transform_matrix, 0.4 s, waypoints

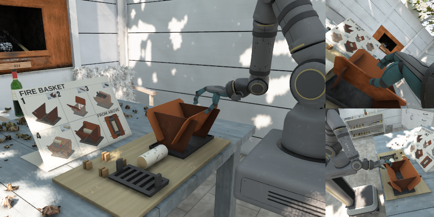R 440 -169 192, 52 12 -85, 85 -5 52, 41, tips 13 13 104, 18 66 105, 5 68 105. Base. Camera 7 661 443, 57 -77 -27, -81 -59 0
matrix: -0.015 0.853 0.521 0.440 0.992 -0.054 0.117 -0.169 0.128 0.519 -0.845 0.192; gripper: 0.041; thumb: 0.013 0.013 0.104; index: 0.018 0.066 0.105; middle: 0.005 0.068 0.105
base: 0.000 0.000 0.000

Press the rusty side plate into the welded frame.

matrix: 0.005 0.942 0.336 0.490 0.999 -0.021 0.045 -0.070 0.050 0.335 -0.941 0.194; gripper: 0.060; thumb: 0.013 0.003 0.104; index: 0.018 0.075 0.105; middle: 0.004 0.076 0.105
